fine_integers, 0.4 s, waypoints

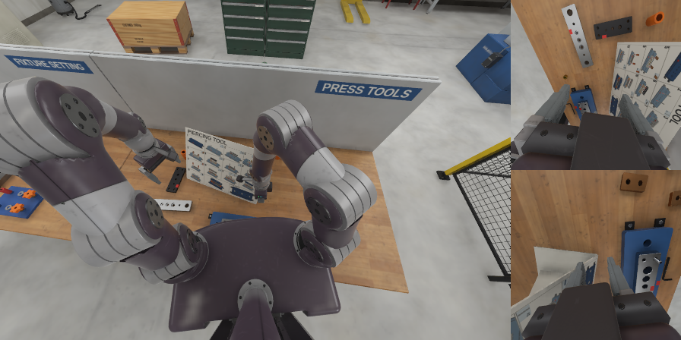R 299 -57 122, -2 -4 -100, -99 13 1, 42. L 358 298 312, 1 0 -100, 82 -58 0, 94. Base. Camera 9 -4 863, 50 -5 -86, -9 -100 0
29941,-5746,12175,20428,-23389,252,4191,35824,29761,31171,27887,14457,111,9400,0,0,0

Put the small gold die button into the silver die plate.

36838,-15928,20445,23712,-19244,1237,4191,35759,29653,31230,27895,14462,116,9400,-2,1,1
